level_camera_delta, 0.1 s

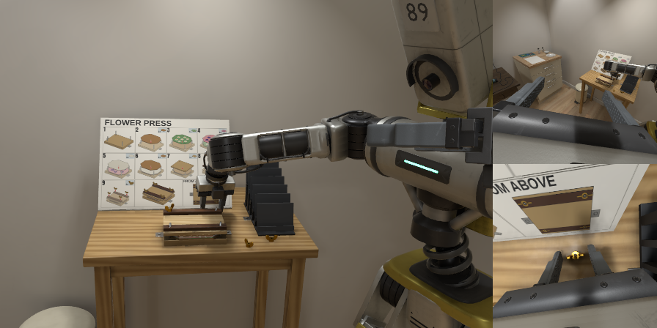R -79 558 1328, -11 94 33, 95 0 30, 49. L 171 103 457, -74 20 64, 67 20 72, 110. Base. Camera 576, 2 29 96, 100 -5 0

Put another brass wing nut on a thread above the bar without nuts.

R500500500500500500460 B500500500
